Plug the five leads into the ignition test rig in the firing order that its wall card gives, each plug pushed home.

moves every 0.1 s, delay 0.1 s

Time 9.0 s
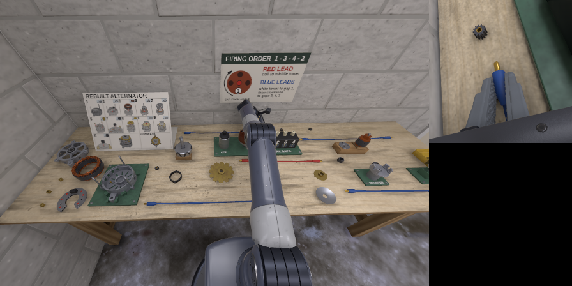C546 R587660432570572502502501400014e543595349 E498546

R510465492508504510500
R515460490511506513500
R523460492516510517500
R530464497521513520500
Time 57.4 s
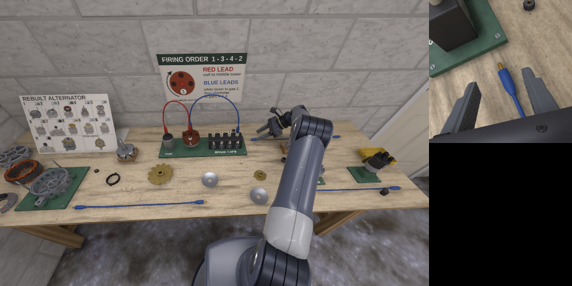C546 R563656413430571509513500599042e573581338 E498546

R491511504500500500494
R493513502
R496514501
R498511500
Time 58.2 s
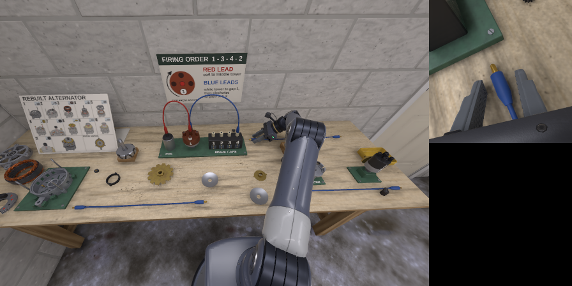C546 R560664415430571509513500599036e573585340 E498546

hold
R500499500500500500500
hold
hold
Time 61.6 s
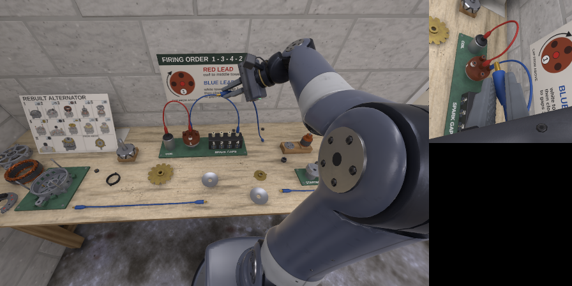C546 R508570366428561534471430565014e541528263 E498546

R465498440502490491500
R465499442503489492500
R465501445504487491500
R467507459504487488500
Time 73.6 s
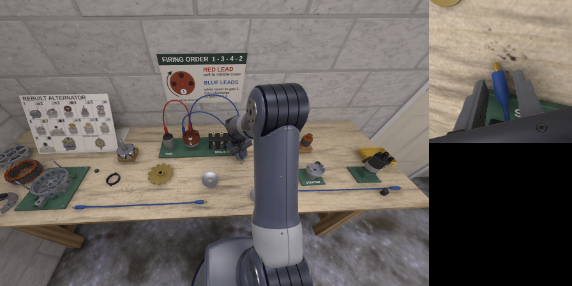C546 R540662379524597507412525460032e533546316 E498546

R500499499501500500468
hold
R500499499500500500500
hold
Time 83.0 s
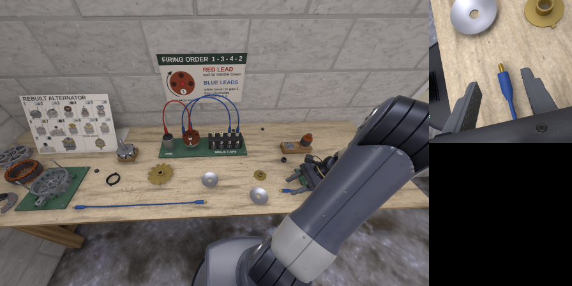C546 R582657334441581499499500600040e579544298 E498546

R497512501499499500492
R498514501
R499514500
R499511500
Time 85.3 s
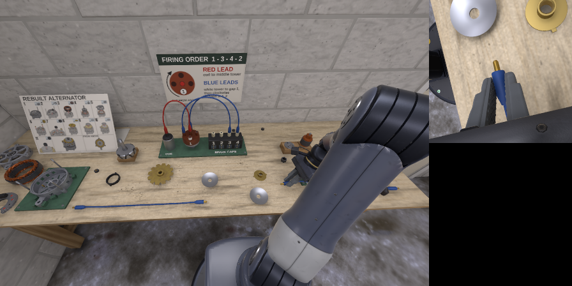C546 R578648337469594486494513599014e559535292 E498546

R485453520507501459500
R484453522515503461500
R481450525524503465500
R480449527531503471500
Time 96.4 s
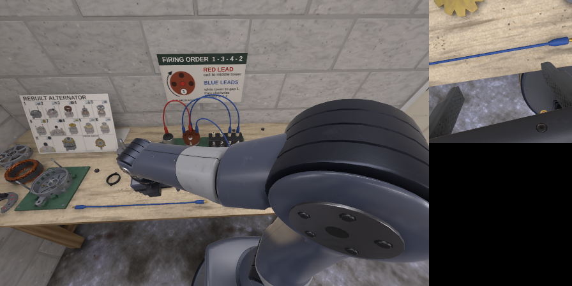C546 R462632318499599511597499524098e521531275 E498546

R504531517486484495500
R502521511490489498500
R502513507493493500500
R501506503497496500500
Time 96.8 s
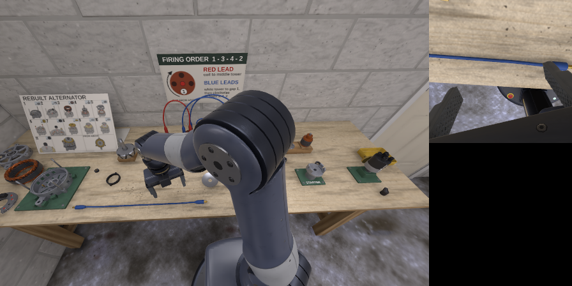C546 R463644324505599491589499545098e511536287 E498546

hold
hold
hold
R504496496501504500500
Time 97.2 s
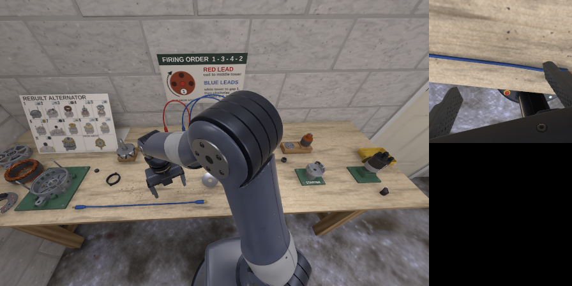C546 R463645325506599490588500547098e511537287 E498546

R506492492501508499500
R509487486502513497500
R513482480504519496500
R517476473506525496500
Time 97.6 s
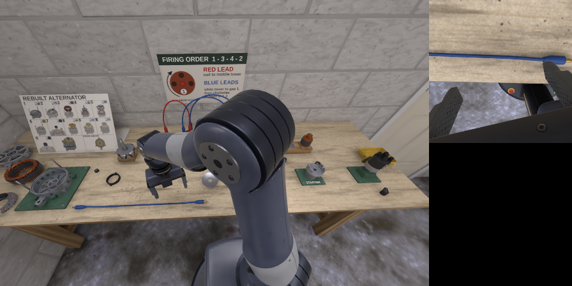C546 R466641320507599491595496532098e516533281 E498546

R520471469507529496500
R520469466508532497500
R521469466509532499500
R522471469510533500500
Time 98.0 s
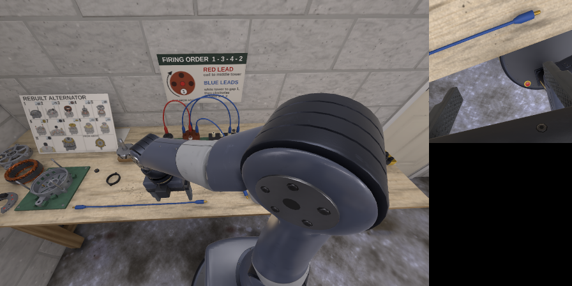C546 R474629307510600500599490487098e532528267 E498546

R522476475509532501500
R522484484507532501500
R522492493506532499500
R523501502505532496500
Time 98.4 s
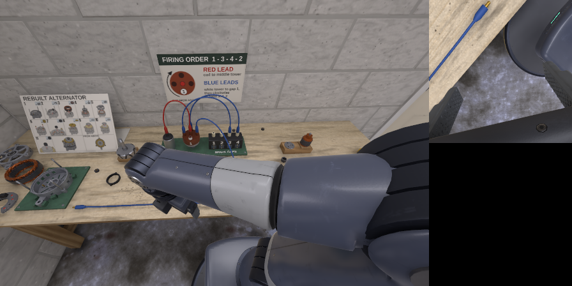C546 R483620298511599509581496442098e546528259 E498546

R524507509504533494500
R524510514503533493500
R524512516503533492500
R524513517504533491500
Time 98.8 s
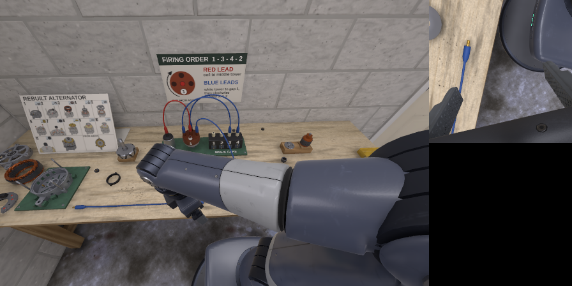C546 R493623302523597506542495410098e542528261 E498546

R524513516505533490500
R524513515505533489500
R525513516505533489500
R525513516506532488500
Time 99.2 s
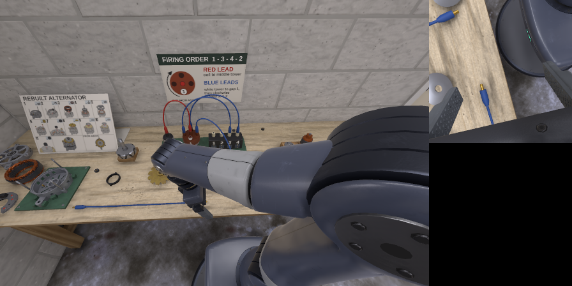C546 R504629309539592497492500400098e533528268 E498546

R524512515507531488500
R523512515507531488500
R523512515508530487500
R523512514508529487500
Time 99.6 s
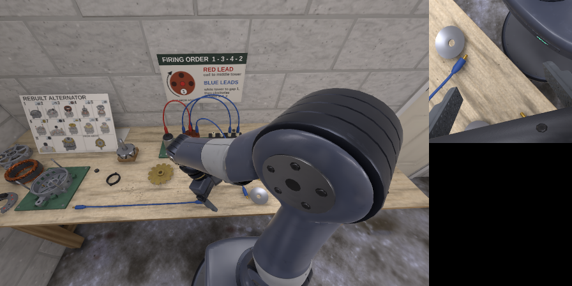C546 R514634315551584483448515416098e525531279 E498546

R521510513508527487500
R518509511507523489500
R514508509506517491500
R510505506504512493500
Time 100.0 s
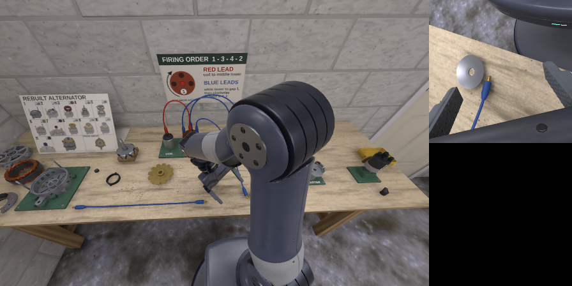C546 R522639321557577471425535443098e522534290 E498546

R507503503503508496500
R504501501
hold
hold
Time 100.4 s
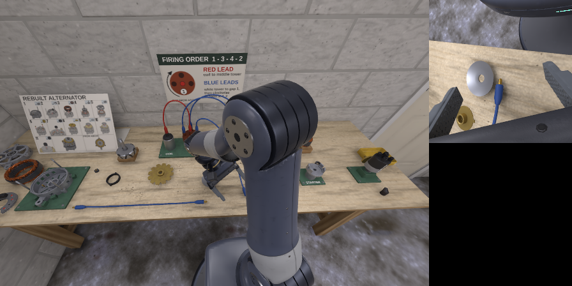C546 R524640322558575469422541452098e521535292 E498546

hold
R503502501500501500497
R505505502501502501484
R508509504502504503500
R511512505502506504469
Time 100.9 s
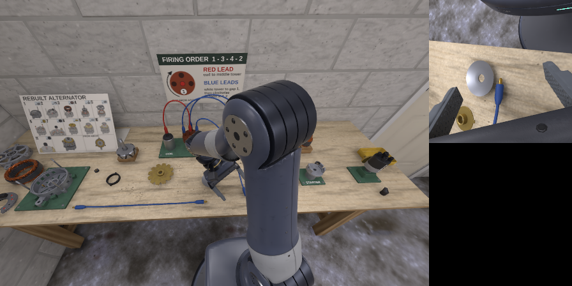C546 R526642323557576468421540455098e522535294 E498546

R513514506502507504500
R514516507503508504462
R514516507504508504500
R514516507504507504466
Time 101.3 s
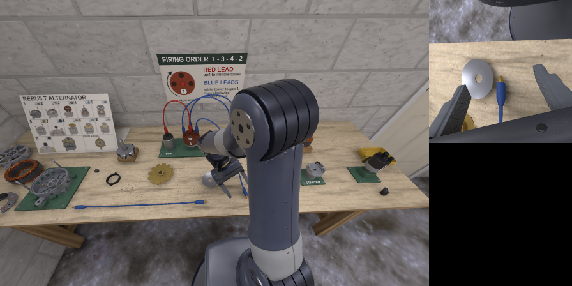C546 R531648326548580465414537465068e525537298 E498546

R513515507504507504500
R512515507503507503478
R511516506502505502500
R509516506502504502500
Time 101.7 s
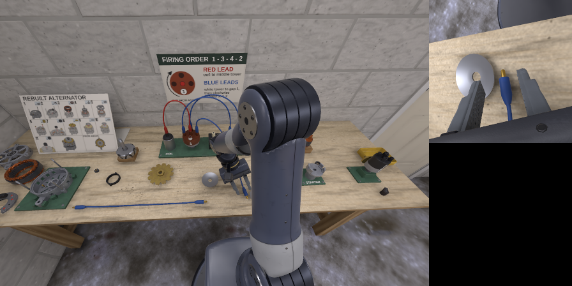C546 R536655329540584464409534477033e528539303 E498546

R506515505
R504514504
R502510502
R501506501
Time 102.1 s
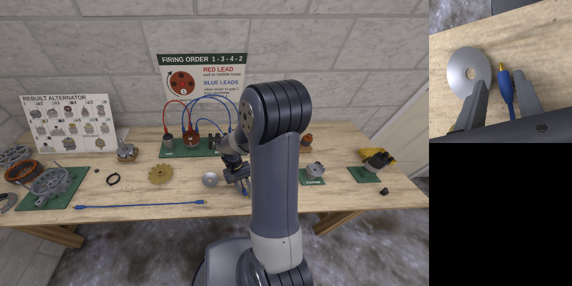C546 R538662331538585464408533479032e528542308 E498546

R501503500
hold
hold
R501499500501500500468
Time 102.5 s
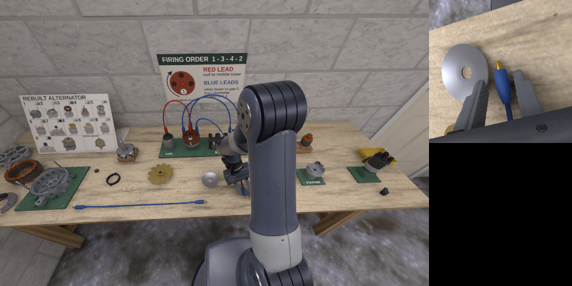C546 R539663331538585464408533479032e528542309 E498546

hold
hold
hold
hold
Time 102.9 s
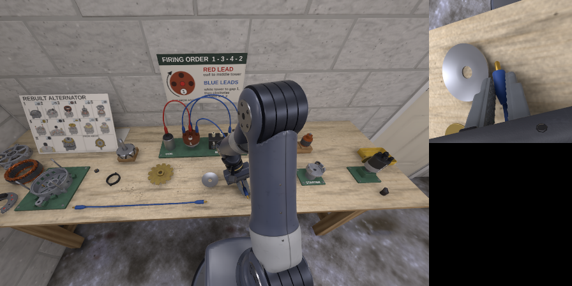C546 R539663331538585465408533480014e528542309 E498546

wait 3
R500496498
R499491497
R497483498502500503500
R496474501505501506500
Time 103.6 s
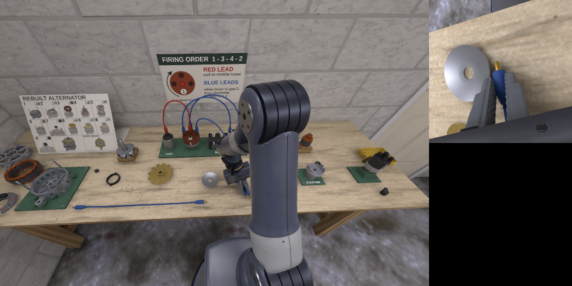C546 R538660331538586465408532480014e529539305 E498546

R495465506510501511500
R493458511514500515500
R492451516520499518500
R491447522525498520500
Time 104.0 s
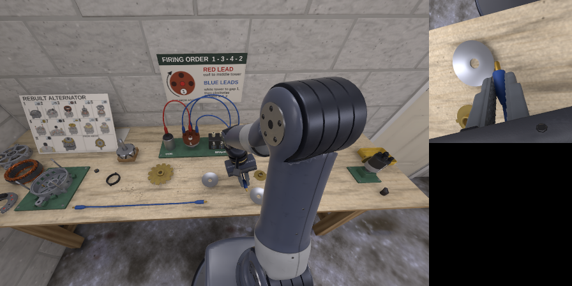C546 R535644334520596481403518485014e537530281 E498546

R492444526528496519500
R493441528530495517500
R493442528529494513500
R493442529529493510500
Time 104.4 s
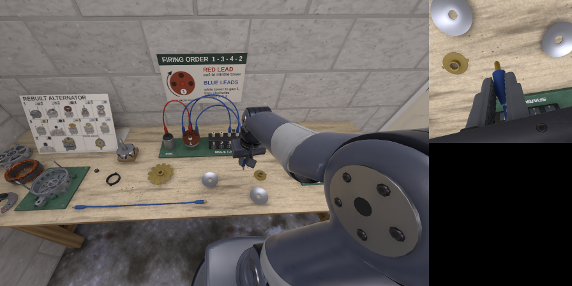C546 R531620346493597524402498481014e541528254 E498546

R493444531527493508500
R493447535525493506500
R492452540523493504500
R492457543520494503500
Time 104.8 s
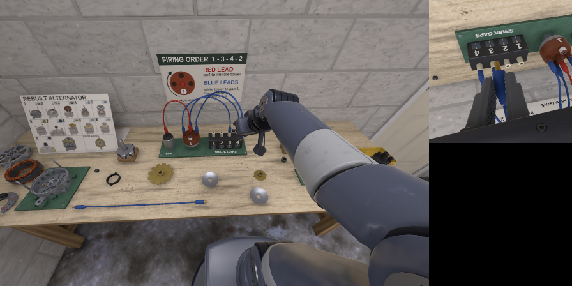C546 R528596361479579558405497469014e541529246 E498546

R491468545516494502500
R491481545513494501500
R492498539509496500500
R493513531505497500500
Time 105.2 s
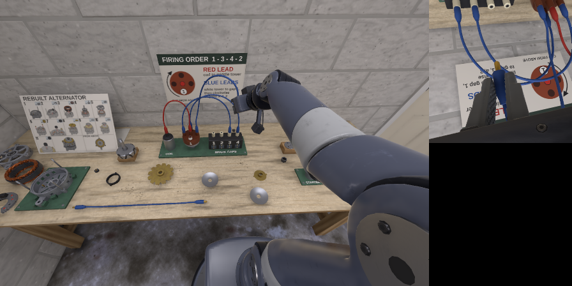C546 R524584380472564571408503461014e541528258 E498546

R493531523501497500500
R494545516498497500500
R495553510495498499500
R496555508494499499500
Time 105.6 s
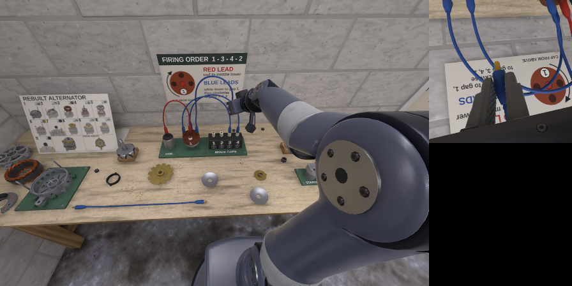C546 R521599389469564570410503457014e541528273 E498546

R495552509494499499500
R494546512495499499500
R493536514497500499500
R493528515499500499500
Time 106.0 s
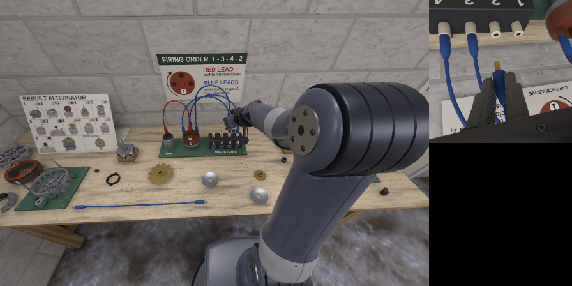C546 R518621394469570564410501455014e539532290 E498546

R493518514
R494511512
R495507509
R497504506
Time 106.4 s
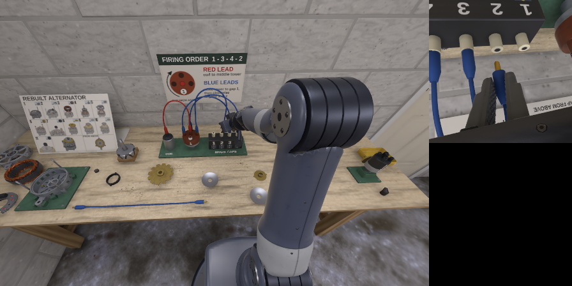C546 R515629400470571564410502455014e538535298 E498546

hold
hold
hold
R500502501
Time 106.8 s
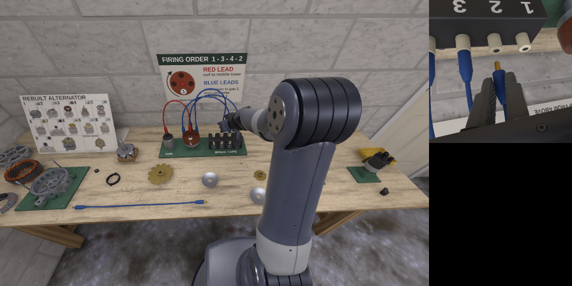C546 R515629401470571564410502455014e538536299 E498546

R498504502
R497508503
R498510503
R499511502
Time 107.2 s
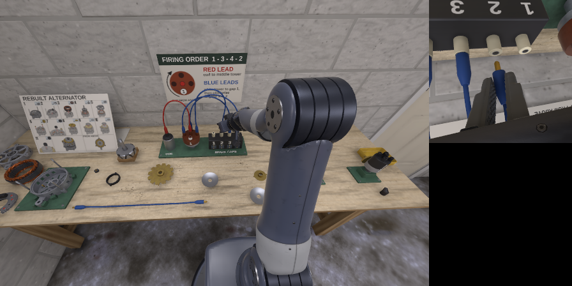C546 R514632403469571564410502455014e537537302 E498546

R500511501
R500511500
R501511500
R501514500
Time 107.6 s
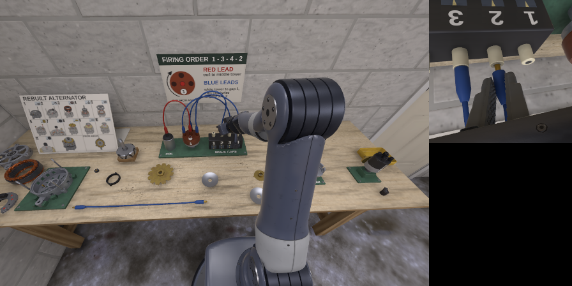C546 R513636403469570564411501455014e537538305 E498546

R501514500
R501516500
R500516500
hold
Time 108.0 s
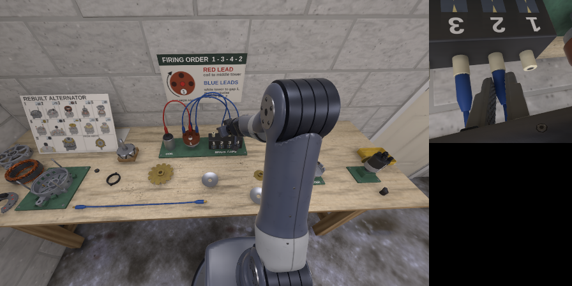C546 R513638404469569565411501455014e537539306 E498546

hold
R501508500
R501503500
R501500500
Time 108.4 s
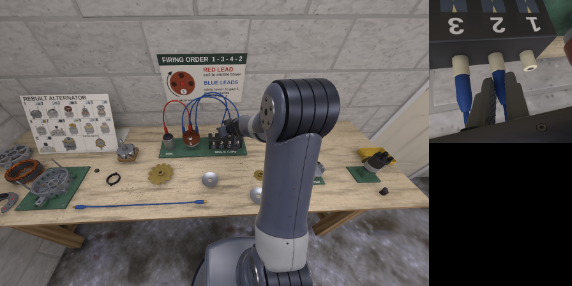C546 R513638403469569565411501455014e537539305 E498546

R501498500
R501498500499500499500
hold
hold
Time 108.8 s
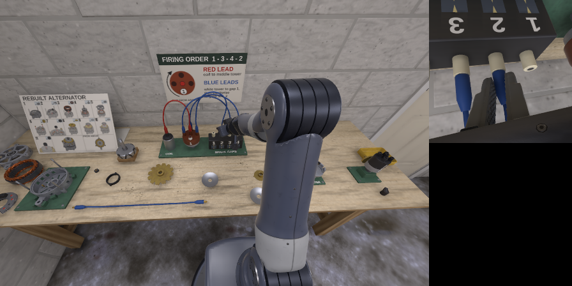C546 R513638403469571563411501455014e537539305 E498546

R501498499501500500510
hold
hold
hold
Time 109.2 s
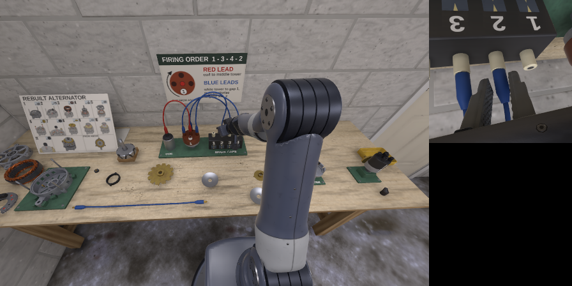C546 R514637403469571564411502455024e537539305 E498546

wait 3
R502496497
R503492493
R504488486499499500500
R504486478497497500503
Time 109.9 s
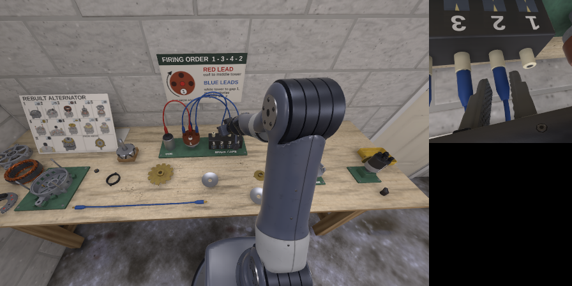C546 R514635401469571564411502455024e538537301 E498546

R502488467494494499500
R498491458491491498507
R493497448487487495500
R488504441482483492512
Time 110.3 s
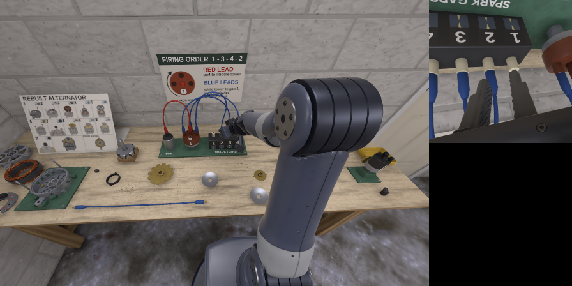C546 R514631386465578552416499446024e539532289 E498546

R484510438479481489500
R483513438478480486504
R482514442478479483500
R482514449480479480503
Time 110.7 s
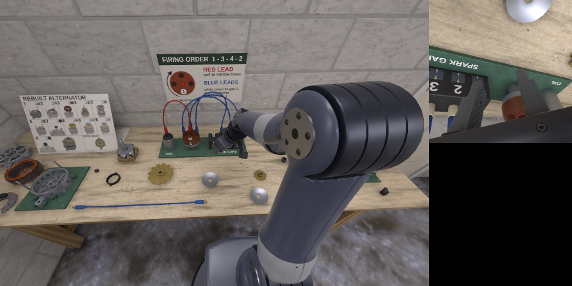C546 R507635359471594517434493426040e536530283 E498546

R482514456483479478500
R482514461485479477503
R482514464487479475500
R482513465490479474503
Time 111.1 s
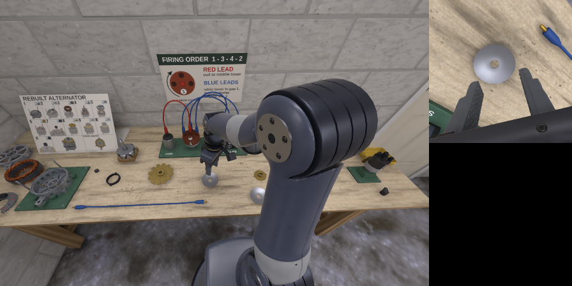C546 R500641341504599488457491410046e525533289 E498546

R483512467493479472500
R485512470496479471500
R487514475498480473500
R489515480500483477503
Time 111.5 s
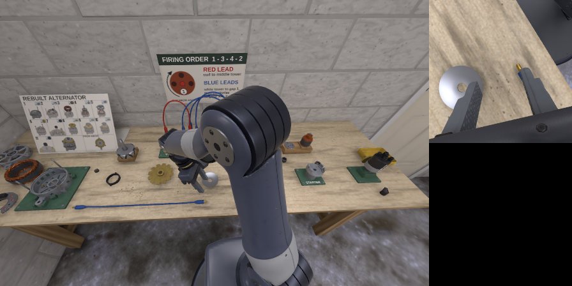C546 R493647327550586489485496401049e506540292 E498546

R491516485502487482500
R495515489502491488500
R498512494501495494500
R499510498501498498500
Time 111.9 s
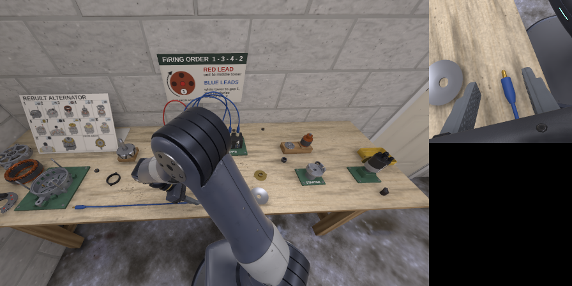C546 R490653322570571502502500400052e493547292 E498546

R500506499
hold
hold
R501499500
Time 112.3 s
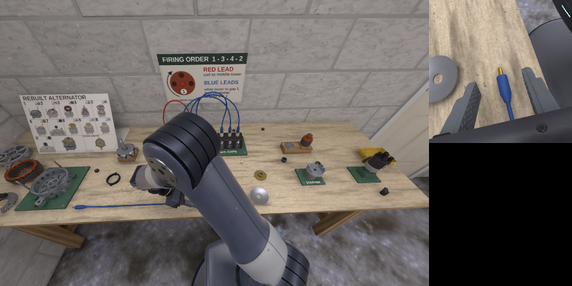C546 R489655322571571503503500400052e492548292 E498546

hold
hold
hold
R501500501
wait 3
R502501499500500500495
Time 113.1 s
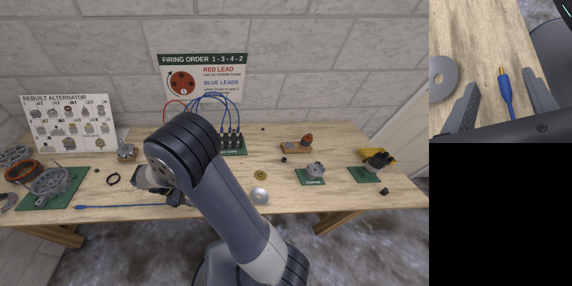C546 R489655322571571502503500400052e492548292 E498546

R503504500500499500484
R504508501
R505512500499499500489
R504513500
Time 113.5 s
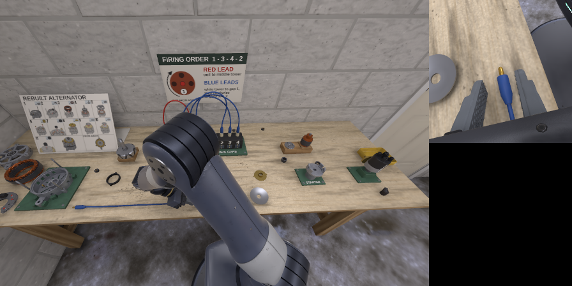C546 R491659322571571503504500400032e491550294 E498546

R503514500
R502511500
R501507500
hold
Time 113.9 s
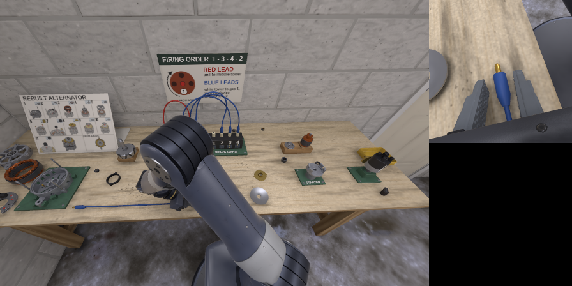C546 R491664322571570503505499400032e488552295 E498546

R501501500
R501500500500500500468
hold
R500499500
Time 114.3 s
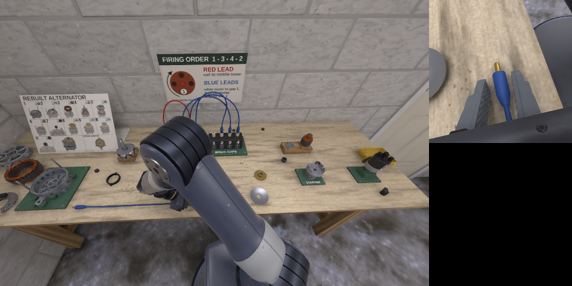C546 R491664322571570503505499400019e488553295 E498546

hold
hold
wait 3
R501495500
R502489499
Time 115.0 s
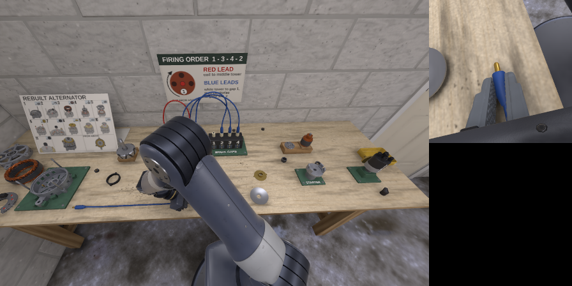C546 R491664322571570503505499400014e489552295 E498546

R506482498499500501500
R511476498498500501500
R520469496496501502500
R527464494494502503500
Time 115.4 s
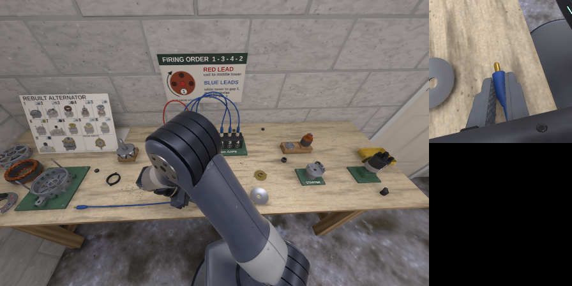C546 R494655322570571501504497400014e497545292 E498546

R536462493493503506500
R542461492493504509500
R546461491495505512500
R547461491497507514500
